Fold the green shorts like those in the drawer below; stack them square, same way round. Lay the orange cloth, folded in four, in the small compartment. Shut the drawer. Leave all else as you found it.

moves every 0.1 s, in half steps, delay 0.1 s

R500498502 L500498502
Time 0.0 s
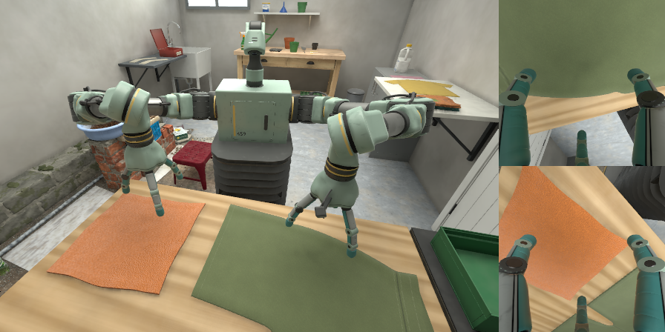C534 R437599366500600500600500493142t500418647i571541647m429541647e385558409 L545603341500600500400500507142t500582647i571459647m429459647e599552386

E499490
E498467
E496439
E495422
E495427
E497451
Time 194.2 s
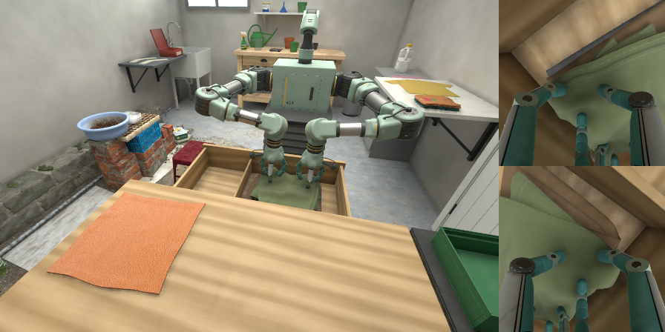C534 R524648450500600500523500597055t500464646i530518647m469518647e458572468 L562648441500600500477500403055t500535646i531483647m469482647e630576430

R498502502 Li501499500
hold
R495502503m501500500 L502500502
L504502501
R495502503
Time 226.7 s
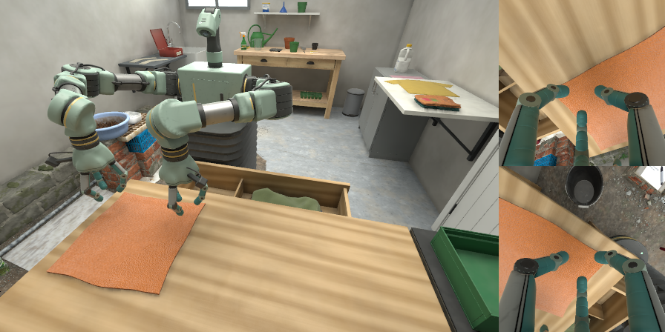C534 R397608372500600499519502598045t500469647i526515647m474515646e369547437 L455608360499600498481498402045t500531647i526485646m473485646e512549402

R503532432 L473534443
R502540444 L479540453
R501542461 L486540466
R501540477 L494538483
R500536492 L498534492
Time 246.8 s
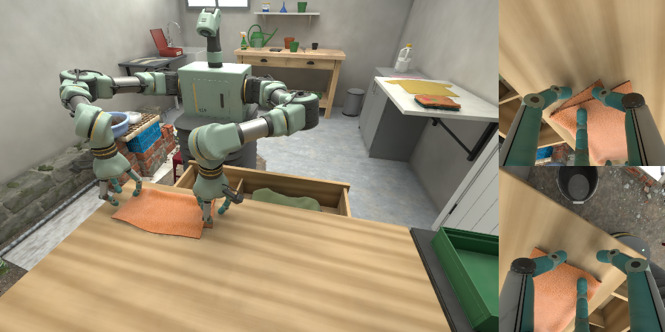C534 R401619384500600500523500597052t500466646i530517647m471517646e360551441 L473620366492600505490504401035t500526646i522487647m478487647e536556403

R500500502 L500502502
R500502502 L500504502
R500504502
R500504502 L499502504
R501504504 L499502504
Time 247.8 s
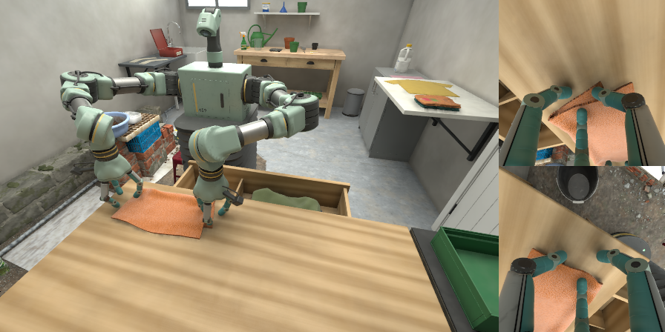C534 R401621384500600500523500597052t500466646i530517647m471517646e360552441 L473621366492600505490504401035t500526646i522487647m478487646e536557403

hold
Rm499501501
R500500502m499501501 Lm499499501
hold
Rm498501501 L500500502500502498500t500503501i502499500m497498501
R500502502 L501502504499508496500
L501502504499518494500t500506501i504498500m494497501
L503502503499522494500t500507501m494497501
Rm497502502 L502502502499522496500m494496501
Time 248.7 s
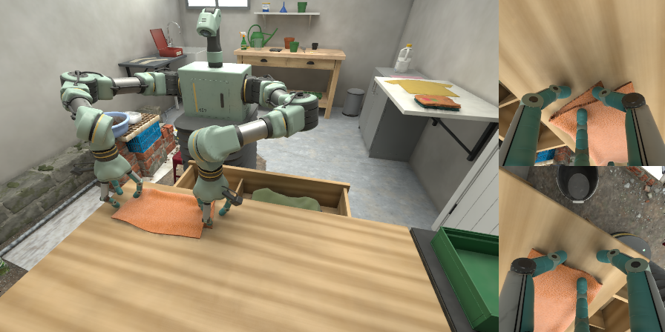C534 R401621384500600500523500597051t500466646i530517646m471517646e360553441 L473621366494600505484504401040t500528647i525486647m475487647e535556403

L504502501500520498500t500508500i503498500m493494500
L505502503500518498500t500508500i503498500m493494500
L505502503500516498500t500510500i504498500m492493500
L505502503498514498500t500510501i504498500m492492501
Rm496502501 L505502503498514498500t500510501i504498500m492492501
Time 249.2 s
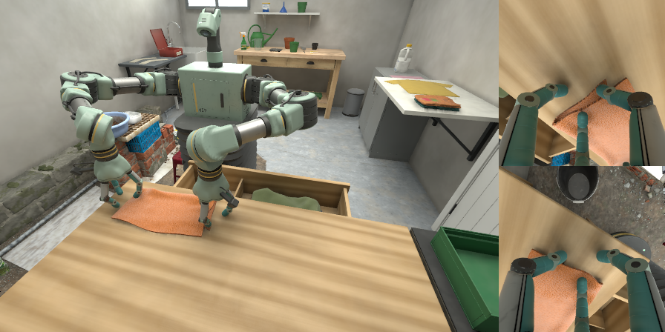C534 R401621384500600500523500597051t500466646i530517647m472517647e360553441 L474621366496600505471503404054t500536646i529483647m468483646e535556403

L505502503498514498500t500511500i505497499m491492500
L505502503500514498500t500510500i504497500m492493500
L505502503500512498500t500510500i505497500m492492500
Rm496502501 L505500503500510498500
L505502503500510498500t500508500i505497500m492493500
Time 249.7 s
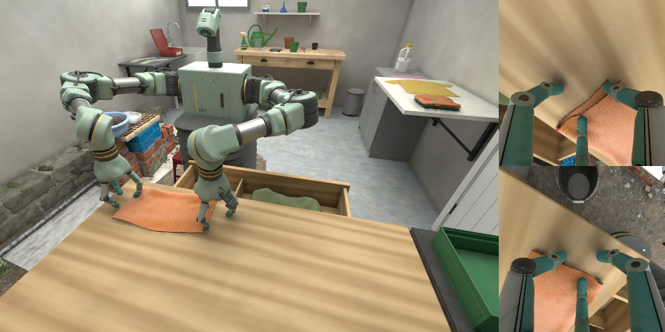C534 R401621384500600500523500597052t500466646i530517647m471517647e360553441 L475621366497600504462502407074t500548646i535479647m460477646e535555403

L505500503500510498500t500499500
Rm495502501 L503500503500508498500t500495500i494503499m504502500
L503500503t500486499i483510496m517510499
Lt500479496i473516491m529517494
Lt500479495i475515490m529517492
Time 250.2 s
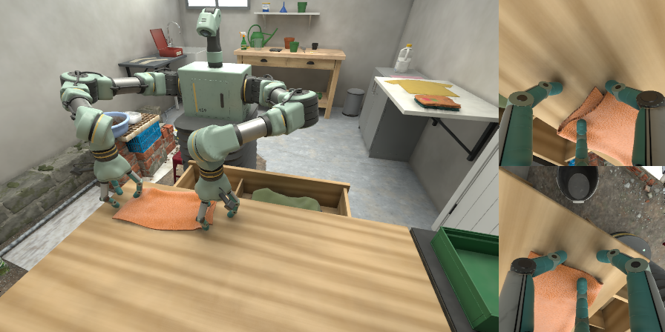C534 R401621384500600500523500597052t500466646i530517647m471517646e360553441 L476621367498600504457503410063t500543646i528483645m463478645e535555403

Lt500487498i486508496m517510496
Li497502502m505503500
Rm497501502 Lt500500502i503498505m498499503
Lt500501502i504498505m497498504
Li503498503m496498503
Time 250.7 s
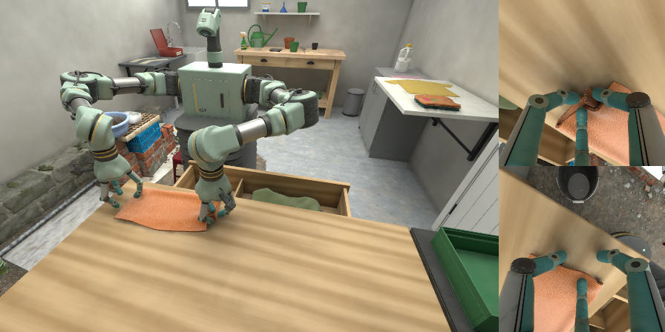C534 R401621384500600500523500597053t500466646i530517647m470517647e360553441 L476622366498600504457503410024t500527644i513493642m483490642e535555403

L500498502500502500500t500501502m496498503
L500498502500500500500i502499501
L500494502t500501501i502499501
L498486502498498498500i502499502m497498502
L499476504495496497500
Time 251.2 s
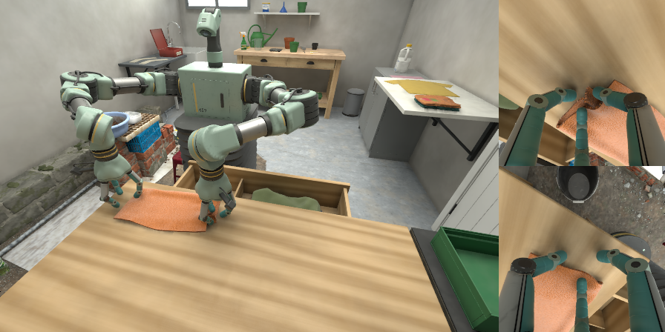C534 R401621384500600500523500597052t500466646i530517647m470517647e360553441 L476621366498600504457503410030t500528646i516491645m480489645e535554403

Rm497501501 L499468504493494497500
R498500502 L499464504493490497500
L500466502496486499500t500507501i514492501m491495501
R500502502 L500472502498486498500t500516501i521488501m484491501
R500502502m498501500 Lt500517500i521488500m483490500
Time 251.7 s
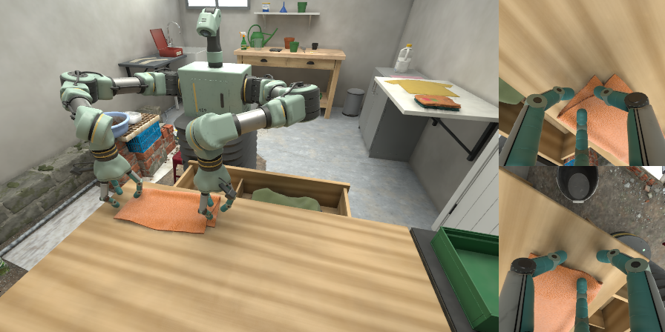C534 R401621384500600500523500597053t500466646i530517647m470517647e360552441 L476615367500600500464500407049t500534647i527485647m472484647e536550404

L498490502t500511500
Lm494497500
L500498502t500497500i497502500m503502500
L495498495498496500500t500495500
L487498489498492502500t500495500
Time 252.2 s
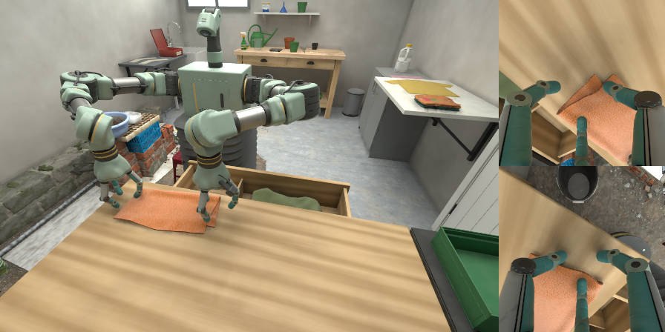C534 R401621384500600500523500597053t500466646i530517647m470517646e360552441 L476614366500600499466500406068t500543647i537479647m463479647e535550404

L475498479497486503500t500499500i499500500m501500500
L467500473497480503500t500494499i492504498m508504499
R500502502 L464500467495476503500t500498500i498501500m501501500
L466502469495472505500t500495499i494504499m506504499
Rm499500501 L471502472493472506500t500500501i502499501m499499501
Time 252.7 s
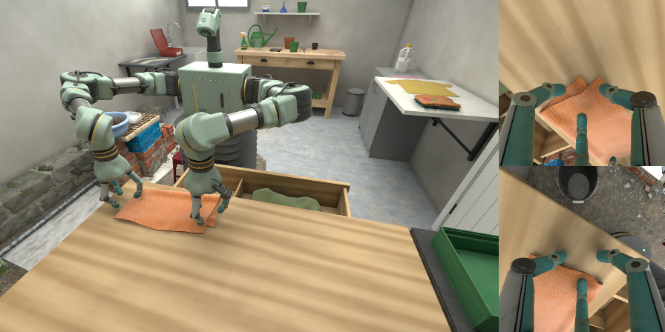C534 R401621384500600500523500597053t500466646i530517647m470517646e360553441 L469614360498600497480496402057t500537646i531482646m468482646e528551403

L477504479493470506500
L482506486493472506500
L490508492495474505500t500501500
L495516497497482503500
L500524500
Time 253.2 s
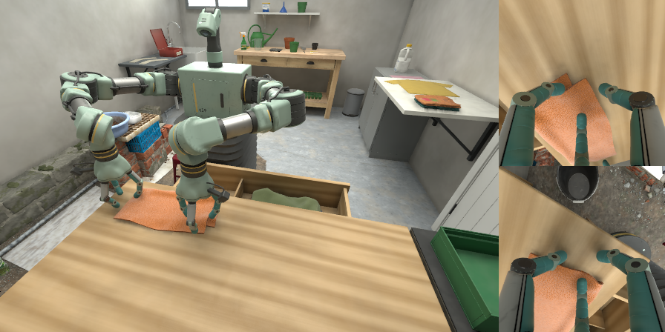C534 R401621384500600500523500597052t500466646i530517647m471517646e360553441 L466616356495600492500492400059t500538647i533481647m468481647e526554402

L500522502
hold
hold
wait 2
L500500502
hold
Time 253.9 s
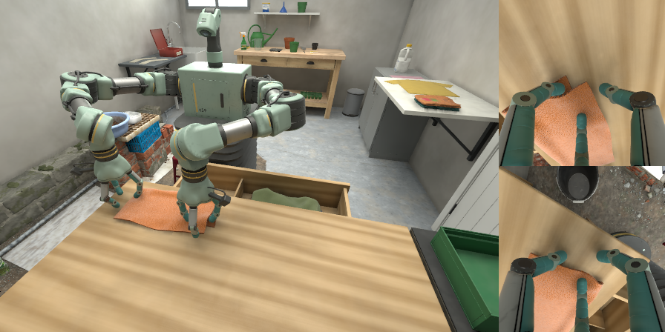C534 R401621384500600500523500597052t500466646i530517647m471517646e360553441 L466619356495600492501492400060t500538647i533481647m468481647e526556402

L500502502
L500502502
L500502502
hold
L500500502
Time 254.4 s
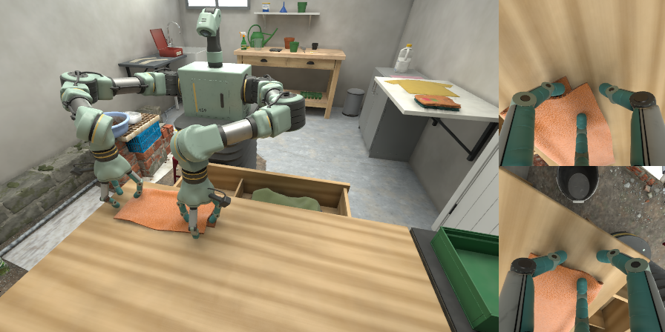C534 R401621384500600500523500597052t500466646i530517647m471517646e360553441 L466620356495600492501492400060t500538647i533481647m468481647e526556401

hold
hold
L500500502m499501499
hold
Rm498499501
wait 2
R498502502 L500502502
L498502502500502502500
L498502502500506502500m500499501
L497502503500512502500
Rm499500501 L497502503500518502500
L495502503500522500500
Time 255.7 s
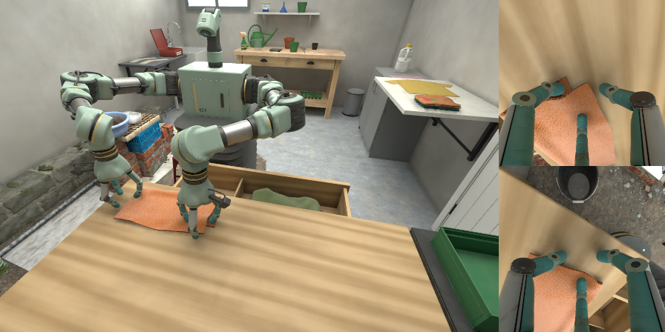C534 R401621384500600500523500597052t500466646i530517647m470517647e360553441 L465621357495600493497492400060t500538647i533481647m467481647e526557401

L495502503500526500500
L495502503498530500500i500501500
Rm499501501 L495502503498530502500
R500502502 L495502505498530502500
L495502505500530500500
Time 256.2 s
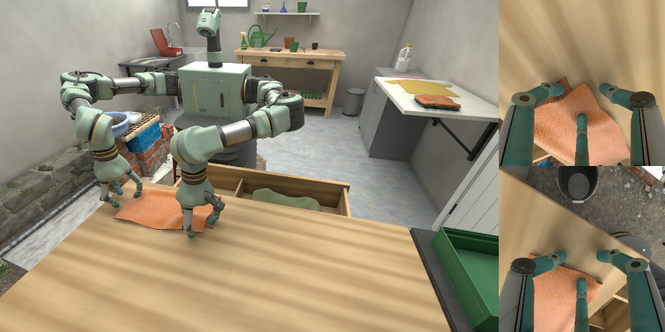C534 R401621384500600500523500597052t500466646i530517647m471517647e360553441 L464621357493600494478492403060t500538647i533480646m467481647e526557401

L497502505500530500500
L497502505500528500500
Rm498501501 L497502505500524500500
L499502504500520500500m499498500
L498500502498516500500
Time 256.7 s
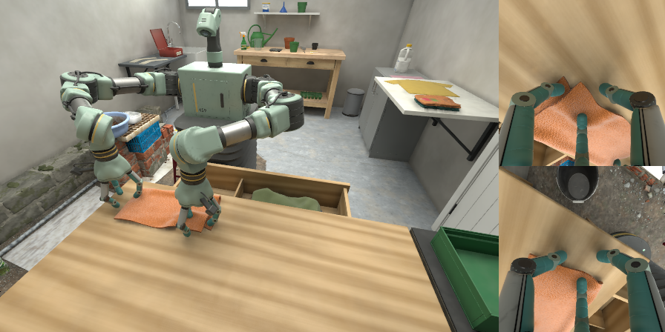C534 R401621384500600500523500597052t500466646i530517646m471517647e360553441 L463621358492600496459493409059t500538647i532480646m467482647e525556401

Li501502501
hold
hold
R500496502 L500486502
R498488502 L500470502500502500500
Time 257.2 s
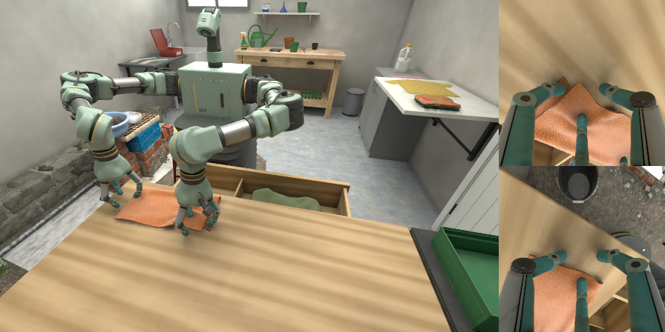C534 R401621384500600500523500597052t500466646i530517647m471517647e360553441 L463621358492600495454492411059t500538647i532481647m467481647e525556401

R499478504 L500462502500508500500i502501500
R497468507m498501500 L499464504500516500500t500495500i496502500m503502500
R496462509m500500499 L495472507500524498500m504503500
R494462510m501500499 L490478510501530496500m504503500
R491466512 L485484514501534496500t500497499i495502499m504502499
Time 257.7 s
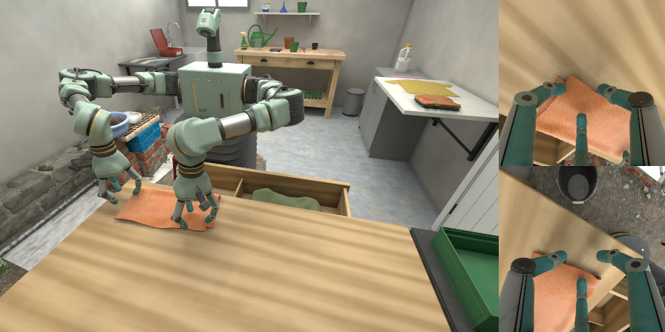C534 R400616384500600500523500597053t500466646i530517647m469517647e359549442 L463615358492600496446493416053t500534647i530484647m469482647e524552402

R487470515m501500500 L479486517501534496500t500499500i499500500m502501500
R484472520 L476490520501534496500
R481470523 L474490522501534494500
R478472528 L473492525501536494500
R474474531 L471492525499536496500
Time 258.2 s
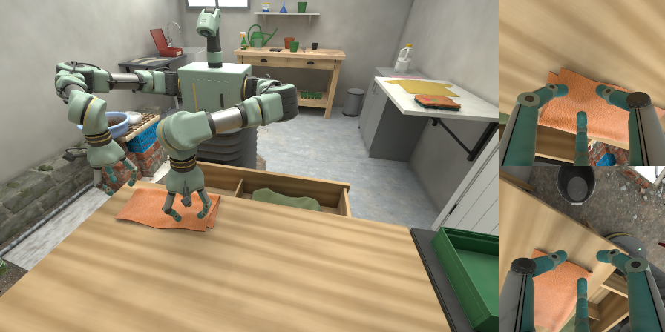C534 R397610388500600500523500597052t500466646i530517646m470517647e355545446 L458612362496600499426496433049t500533647i529484647m472483647e518549402

R472476531 L471492525499536496500
R472478531 L472494523501534496500
R473480533 L474496522501534496500
R475480532 L474498520501534496500
R475480532 L478498519500536498500
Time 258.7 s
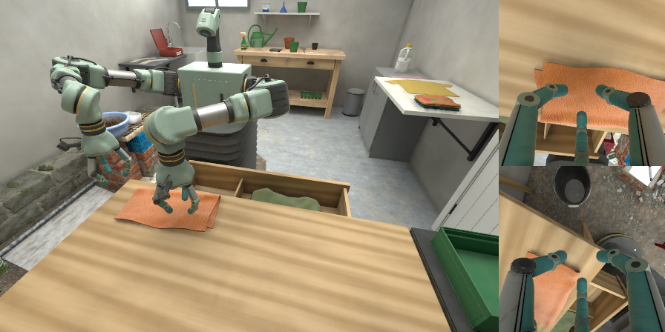C534 R391605394500600500523500597052t500466646i530517646m471517647e349542452 L452612366499600500411499454049t500533647i529484647m472483647e513547402

R476480530 L478498519500536498500
R478480530 L482498519500534500500
R478482530 L480498519500534500500
R478484532 L481500517500534500500
R478484532 L479500517500536500500
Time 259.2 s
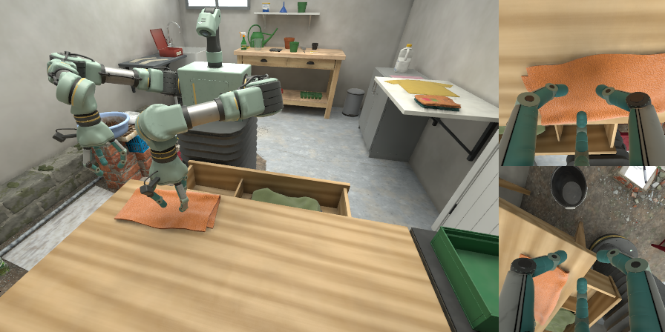C534 R386602400500600500523500597052t500466646i530517647m471517647e344540458 L447612370500600500402500479049t500533647i529484647m472483647e509546403

R478484532 L481502517500536500500
R478486532 L481502517500536502500
R478488532 L483504516500534502500
R480488531 L483504514500530502500
R485490526 L487504513500524500500
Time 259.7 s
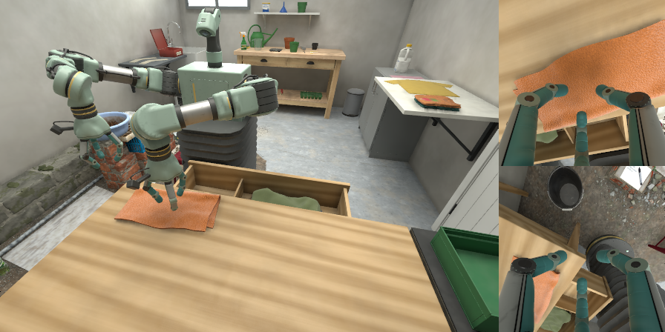C534 R380599407500600500523500597052t500466646i530517647m471517647e339539465 L442613373500600500400500505049t500533647i529484647m472483647e506547403

R488492521 L490502510500520500500
hold
hold
hold
hold
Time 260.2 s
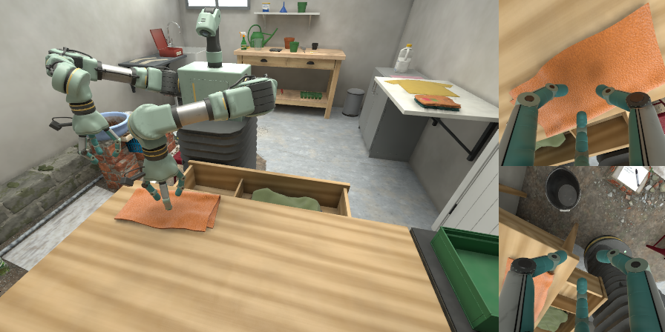C534 R378599410500600500523500597052t500466646i530517647m471517647e337539467 L440613374500600501401500516049t500533647i529484647m472483647e505547403

hold
hold
R505496503 L505498503
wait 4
L503504503498500500500t500502500i502498500m498499500
L501512504
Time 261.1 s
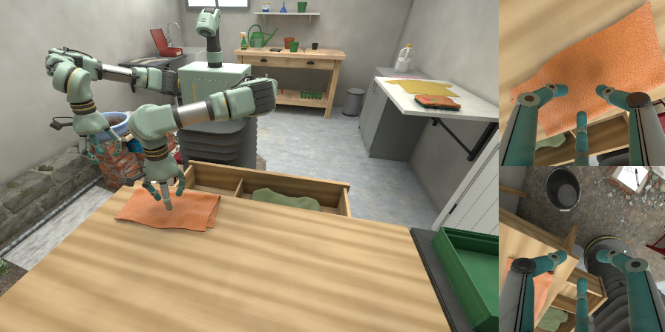C534 R379598410500600500523500597052t500466646i530517647m471517647e337539467 L441614374500600501401500516049t500533647i529484647m472483647e505547403

L501518506t500502500
L501518506
L501518506
L501518506
hold
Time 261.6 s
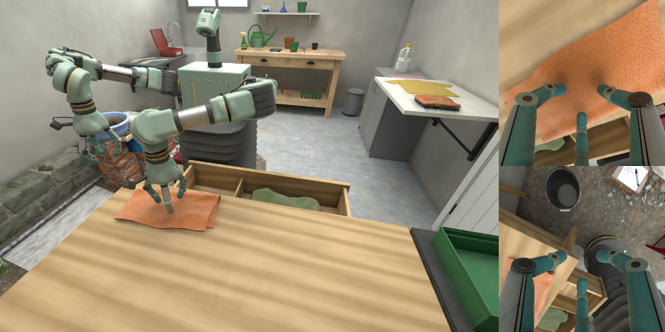C534 R379599410500600500523500597052t500466646i530517647m471517647e337539467 L440618375500600500401500516054t500535647i531482647m470482647e505549402

hold
hold
L502498502
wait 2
L502500502
L502504502
L502506502
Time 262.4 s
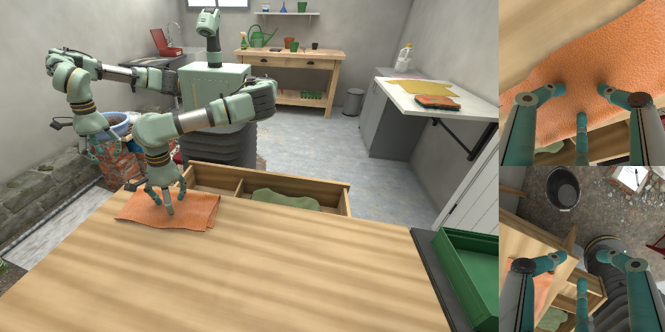C534 R379599410500600500523500597052t500466646i530517647m471517647e337539467 L440619375500600500401500516054t500535647i531482647m470482647e505550402

L502508502
L502506502
L503506503
hold
hold
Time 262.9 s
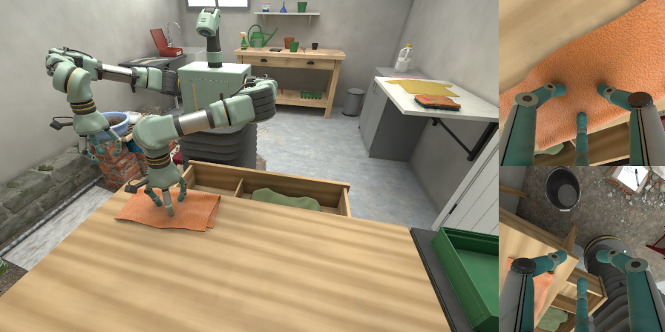C534 R379598410500600500523500597052t500466646i530517647m471517647e337539467 L440621375500600499401500516054t500535647i530482647m470482646e505551402

L502504502500498500500i500501500
hold
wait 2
Lt500496500i496502500m503502500
Lt500495500m504503500
L503504503t500495500
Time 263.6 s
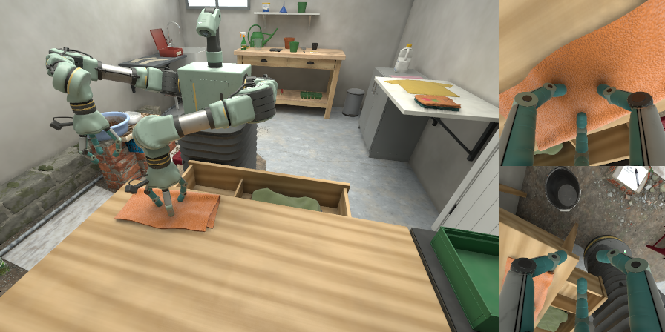C534 R379598410500600500523500597052t500466646i530517647m471517647e337539467 L440621375500600499401500515051t500533647i529483647m471483646e505551402

Lt500495500i496503500m504503500
Lt500495500i496503500m504502500
Lt500495500i496502500m504502500
Lt500494500i496502500m504502500
Lt500494500i496502500m504502500
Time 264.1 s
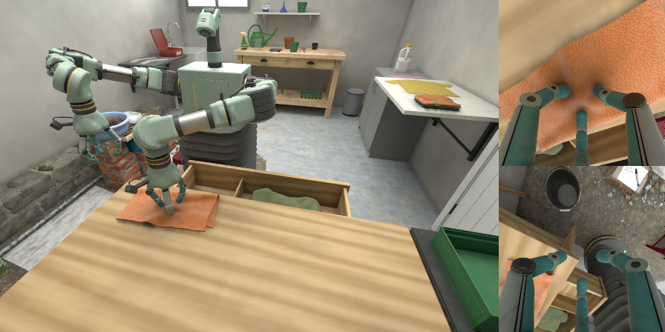C534 R379598410500600500523500597052t500466646i530517647m471517647e337539467 L440621375500600499401500515040t500527647i525486646m475485646e505551402

L504506501t500494500i496502500m504503500
Lt500494499i496502500
L504504501t500494499i496502500m504503500
Lt500494500i496502500
L503504503i496502500m504502500
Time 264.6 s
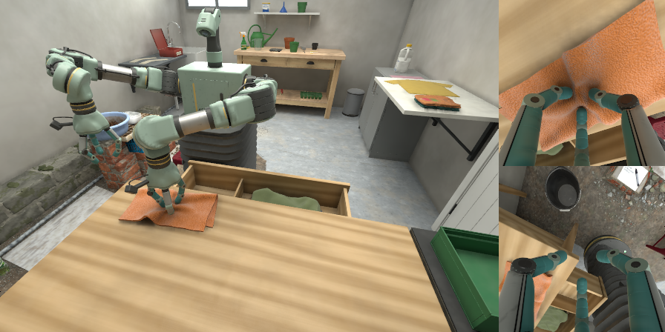C534 R379598410500600500523500597052t500466646i530517646m471517647e337539467 L440621375500600499401500515028t500519647i521488646m479488646e505551402

Lt500495500i496502500m504502500
Lt500494499i496503500m504503500
Lt500494499i496503500m504503500
Lt500494499i496503500m504503500
Lt500499500i496503500m505504500
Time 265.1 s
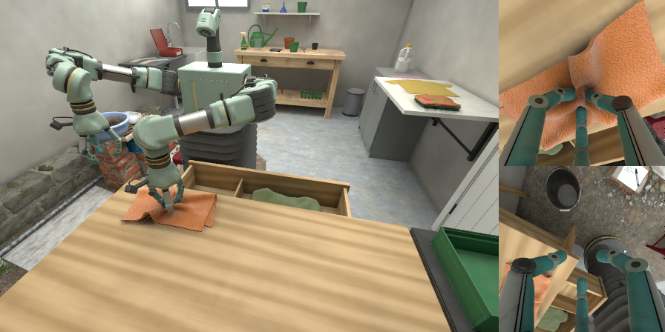C534 R379598410500600500523500597052t500466646i530517646m471517647e338539467 L440621375500600499401500515019t500514647i516490647m483489647e505551402

Li495503500
Lt500500499i495503499m501502499
Li494504499
L502504502t500492497i492505496m510506496
Lt500480490i477513485m525514485
L503504503t500470481i467519471m536521471
Lt500470478i464521467m536521467
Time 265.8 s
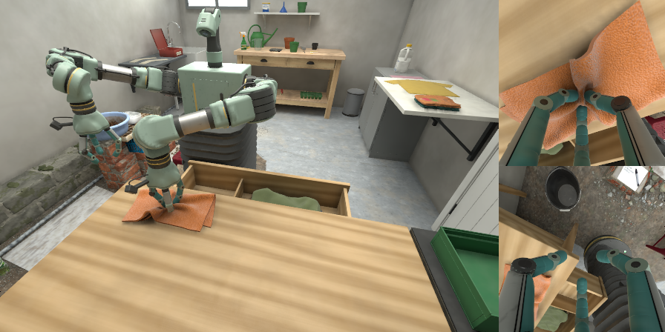C534 R379599410500600500523500597052t500466646i530517646m471517647e338539467 L440621375500600499401500515009t500511646i511493646m488492646e505551402

hold
Lt500472480m534521468
L505504503i466521469
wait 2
L502492502
L505486503
L503472503
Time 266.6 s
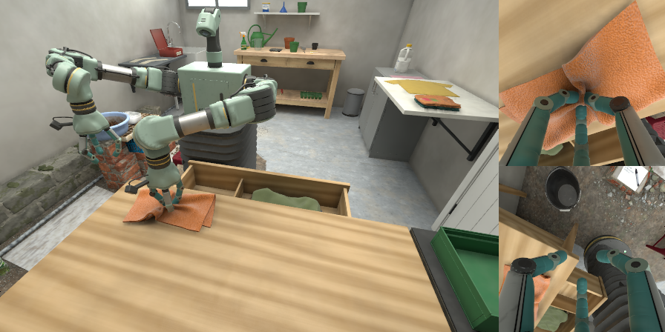C534 R378598410500600500523500597052t500466646i530517647m471517647e337539467 L440620375500600499401500515007t500509645i511493645m489492646e505551402

L503462503
L503450503
L502444502
L502442502502500498500
L502442502
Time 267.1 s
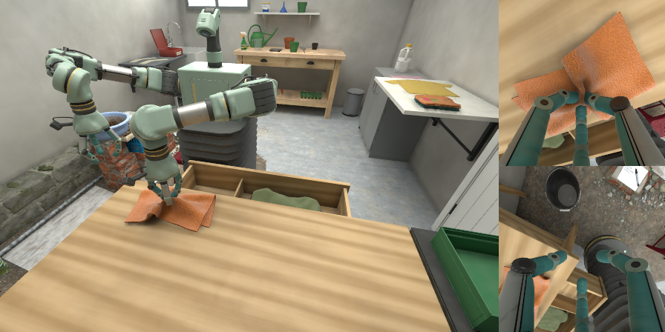C534 R379598410500600500523500597052t500466646i530517647m471517647e337539467 L440612375500600499401500515007t500509645i510493645m489492646e505545404

L503444503
L503444503
L503444505
L506444507
L506444509
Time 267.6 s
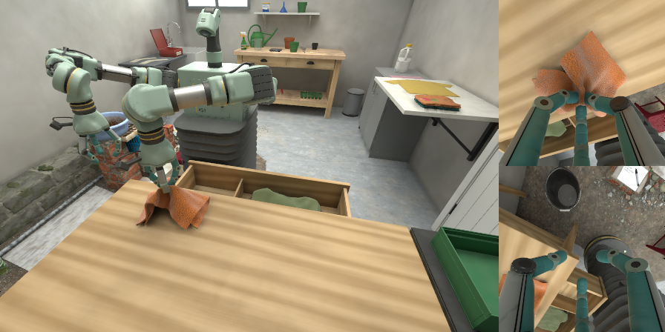C534 R378599410500600500523500597052t500466646i530517647m471517647e337539467 L440600375501600500401501515007t500509645i510493645m489492646e504537406

L509444510
L509446512
L511450512
L509460510
L508468508
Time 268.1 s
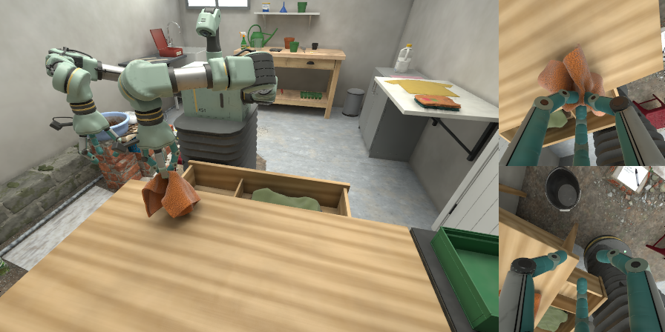C534 R379599410500600500523500597052t500466646i530517647m471517647e337539467 L442589377501600500401501515007t500509645i510493645m489492646e505531409

hold
L505490505
hold
hold
hold
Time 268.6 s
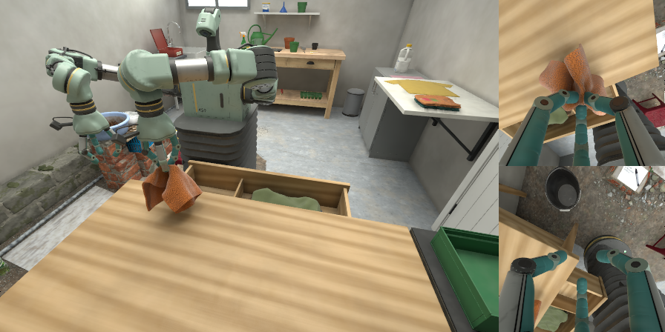C534 R378599410500600500523500597052t500466646i530517647m471517647e337539467 L442586378501600500401501515007t500509645i510493645m489492646e506529409

hold
hold
hold
hold
hold
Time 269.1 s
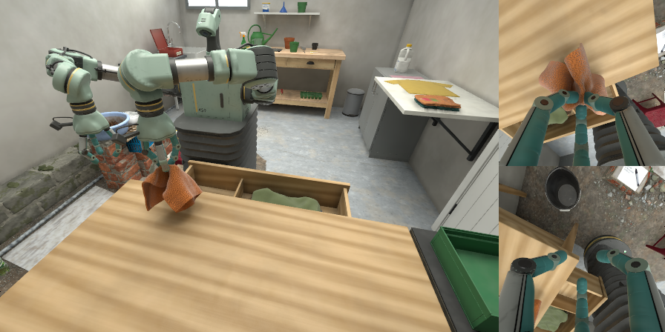C534 R379599410500600500523500597052t500466646i530517646m471517647e337539467 L442586378501600500401501515007t500509645i510493645m489492646e506529409

hold
hold
hold
hold
hold
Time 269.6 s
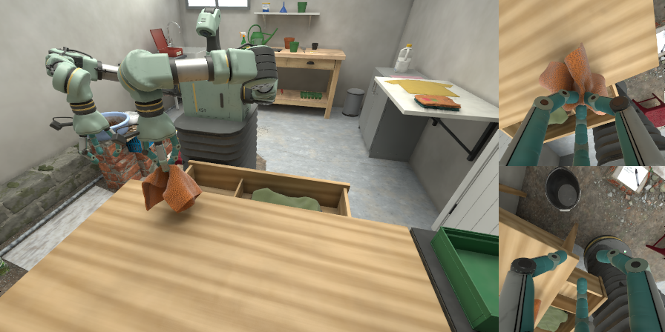C534 R379599410500600500523500597052t500466646i530517647m471517647e337539467 L442586378501600500401501515007t500509645i510493645m489492646e506529409

hold
hold
hold
hold
hold
